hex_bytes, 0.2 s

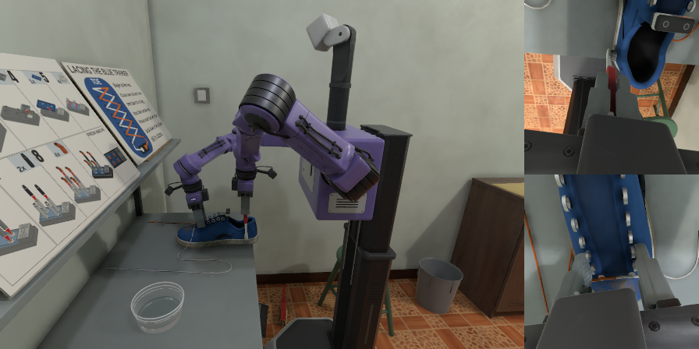R -211 484 913, 18 98 2, 14 0 -99, 47. L -49 414 869, -3 99 10, -1 -10 99, 9. Base. Camera 567, 1 31 95, 100 -2 0

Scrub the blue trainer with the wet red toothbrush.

8008008008008008009AD719832803811832599FFF800800800
